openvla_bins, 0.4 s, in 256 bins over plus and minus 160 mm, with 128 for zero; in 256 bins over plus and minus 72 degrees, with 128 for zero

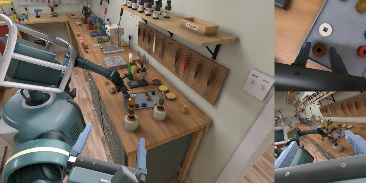R -49 101 351, 7 -53 85, 95 29 10, 110. L -76 23 1224, 37 60 70, 48 52 -70, 43. Base. Camera 778, 3 -81 -59

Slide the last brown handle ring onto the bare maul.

128 128 128 128 128 128 255 127 137 135 128 128 128 99 128 128 128
